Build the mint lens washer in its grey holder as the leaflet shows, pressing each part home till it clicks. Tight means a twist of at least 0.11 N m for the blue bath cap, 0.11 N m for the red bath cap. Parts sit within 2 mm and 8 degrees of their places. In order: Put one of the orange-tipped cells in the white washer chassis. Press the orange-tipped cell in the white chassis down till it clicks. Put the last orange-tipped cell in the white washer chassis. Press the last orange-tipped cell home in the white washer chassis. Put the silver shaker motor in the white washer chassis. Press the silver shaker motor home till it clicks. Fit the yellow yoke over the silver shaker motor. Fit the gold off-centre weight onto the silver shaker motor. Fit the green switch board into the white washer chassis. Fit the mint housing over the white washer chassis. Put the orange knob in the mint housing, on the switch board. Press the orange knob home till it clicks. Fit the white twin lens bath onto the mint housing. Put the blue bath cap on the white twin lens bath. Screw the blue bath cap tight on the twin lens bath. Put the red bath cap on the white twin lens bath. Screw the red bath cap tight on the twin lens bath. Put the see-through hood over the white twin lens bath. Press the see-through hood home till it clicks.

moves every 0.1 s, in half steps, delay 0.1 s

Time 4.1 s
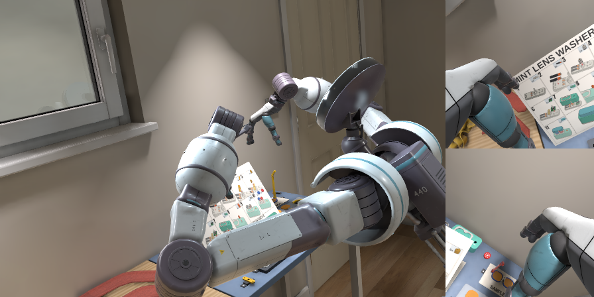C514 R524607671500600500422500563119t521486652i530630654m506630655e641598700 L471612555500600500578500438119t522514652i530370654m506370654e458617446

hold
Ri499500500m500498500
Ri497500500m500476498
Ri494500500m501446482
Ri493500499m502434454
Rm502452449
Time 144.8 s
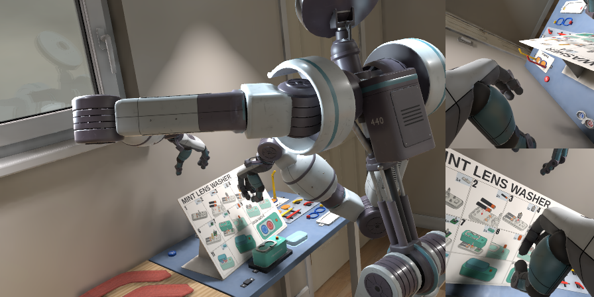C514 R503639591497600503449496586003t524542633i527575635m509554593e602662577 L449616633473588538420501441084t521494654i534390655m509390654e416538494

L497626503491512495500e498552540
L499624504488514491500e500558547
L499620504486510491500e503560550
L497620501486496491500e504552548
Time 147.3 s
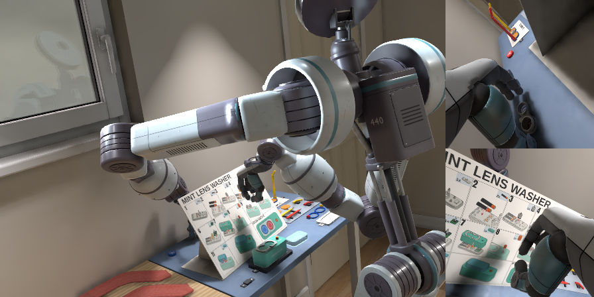C514 R502639591497600503449497586003t524542633i527575635m509554593e602662577 L448680638487598516433503426084t521494654i534390655m509390654e419562522

L500518500
L501512498
hold
hold
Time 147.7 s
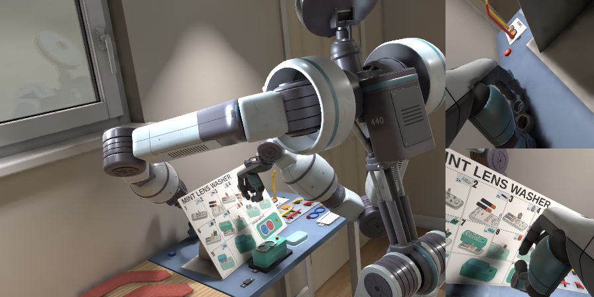C514 R503639591497600503449496586003t524542633i527575635m509554593e602662577 L448683639487598516433503426084t520494653i534390655m509390654e419565523

Lt502500500
hold
Lt503500500
L500504500
L500502500500500500500t502499500i500502500m500502500
Lt502495500i500505500m500505500
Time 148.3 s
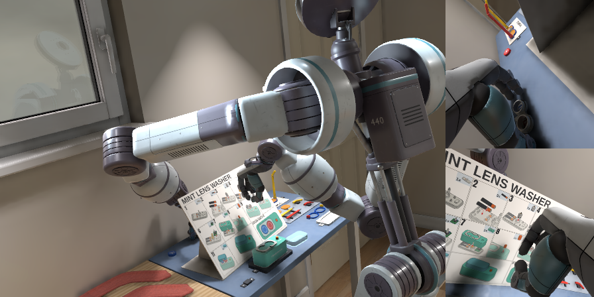C514 R503639591497600502449497586003t524542633i527575635m509554593e602662577 L448683639487598516432503426085t520495653i534390655m509390654e419565523

L500500500t501495500
Lt500495500i500505500m500505500
Lt500495500i500505500m500505500
Lt500495500i500505500m500505500
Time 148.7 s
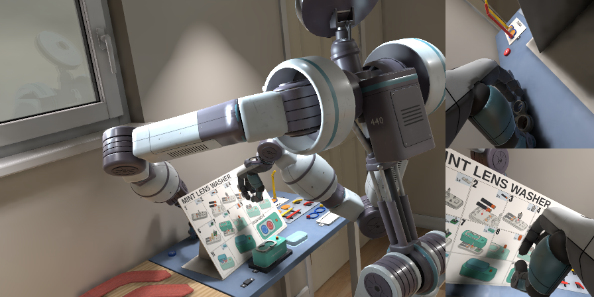C514 R503639591497600502449497586003t524542633i527575635m509554593e602662577 L448683639487598516432503426075t521490653i534395655m509396654e419565523

L500502500t500495500i500505500m500505500
Lt500495500i500505500m500505500
Lt500496500i500505500m500505500
Lt500496500i500505500m500505500
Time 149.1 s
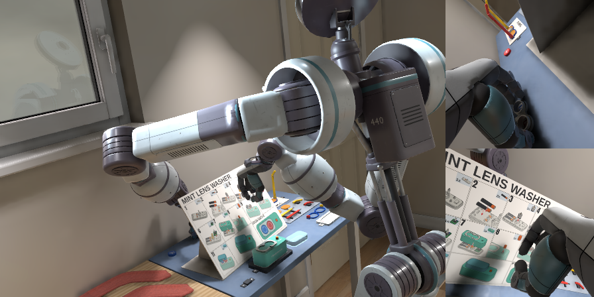C514 R503639591497600503449496586003t524542633i527575635m509554593e602662577 L448682639487598516433503426065t521486653i533399655m509401655e419565523

Lt500496500i500505500m500505500
Lt501496500i500505500m500505500
Lt501501500i500505500m501500500
Li500505500m500499500
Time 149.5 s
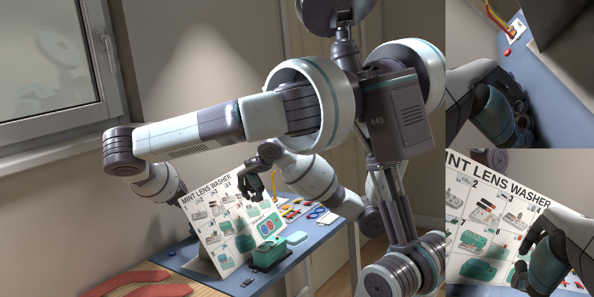C514 R503639591497600503449497586003t524542633i527575635m509554593e602662577 L448682639487598516433503426057t521483653i533405655m509406655e419565523

Lt500498500i501500500m500501500
Lt500491500i500502500m500504499
hold
Lm500504499
Li500504499
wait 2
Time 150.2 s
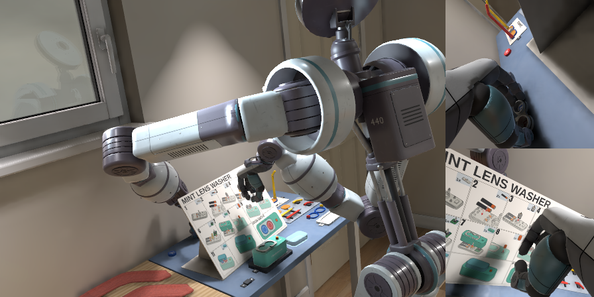C514 R503639591497600503449497586003t524542633i527575635m509554593e602662577 L448682639487598516433503426055t521482654i534406654m509407655e419565523

L500498500e500492506
L500494500
L499488502
L500486500
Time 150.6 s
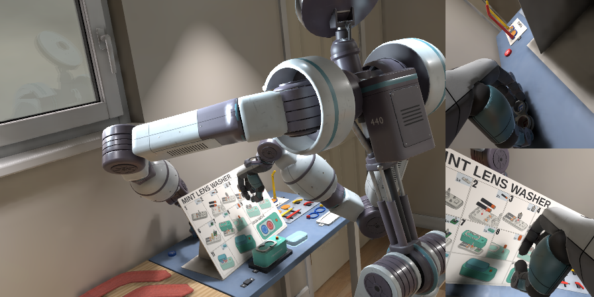C514 R502639591497600503449497586003t524542633i527575635m509554593e602662577 L448682639487598516433503426054t521481654i534407654m509407655e419563523

L500482500t501491499i499503500m500506499
L501484498
Lt501489499i499504500m500507499
L500498500
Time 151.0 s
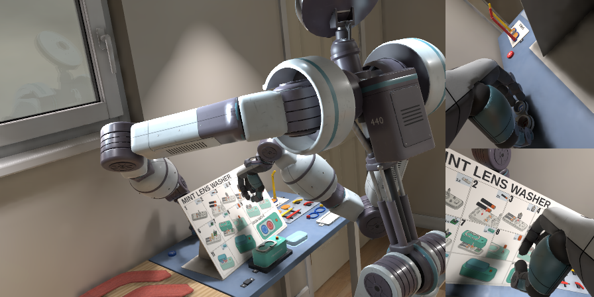C514 R502639591497600503449496586003t524542633i527575635m509554593e602662577 L448678639487598516432503426054t521481653i534407654m509407655e419561522

Lt501487498i499506499m500509498
hold
R503500503 L500496500t501485498i499506499m500510498
R512496519500498500500 L504480495505506504500
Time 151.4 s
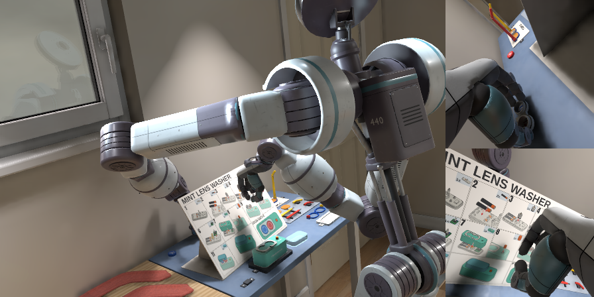C514 R502639591497600502449497586003t524542633i527575635m509554593e602662577 L448678639487598516432503426051t521480653i533408654m509410655e419561522

R525492541 L507460492509514510500t501485498i499508499
R542492573500494500500 L509432493513526511500e490476462
R557498595498492499500 L508410495515534512500e490482452
R566502609498490499500 L505398493515536512500e491484443
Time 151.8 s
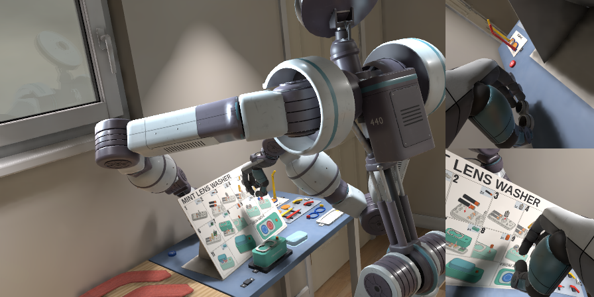C514 R509638602498600502446497584003t524542633i527575635m509554593e607662581 L449668638483595525423503436050t521479653i534408654m509410655e417558518

R570504611500490500500 L502390494515532512500e493478444
R575502608501488498500 L503382492514516509500e493458449
R580500606501486498500 L508376490511498506500e494442451
R584494601500482500500 L507370494509486505500e498432454
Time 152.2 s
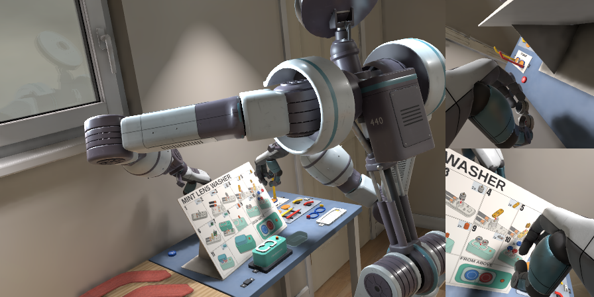C514 R524639624499600501440498580003t524542633i527575635m509554593e623661592 L450645637481591538414502450050t521479653i534408654m509410655e416552507

R588492598500480500500 L508370496507484505500e501434462
R590492597500480500500 L504370499504490501500e503444469
R591494595500480500500 L500374500500496500500e503454474
R592492593500480500500 L497388501e503464480
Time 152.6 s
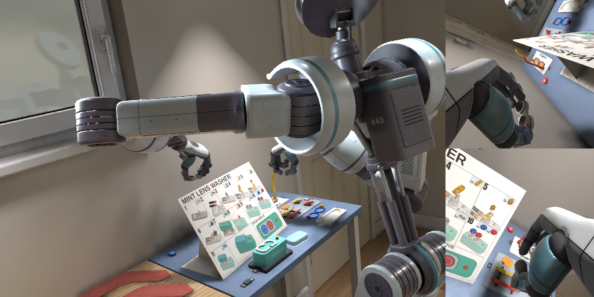C514 R542637645498600501429498570003t524542633i527575635m509554593e644655602 L451617636475588540418503442050t521479653i534408654m509410655e416539498

R592488591500478500500 L501410498498498499500e503472486
R596490586501480498500 L511440487493494495500e502478488
R599488583501482498500 L524462475488490493500e503478491
R606490577500484500500 L535476464482488491500e503482492
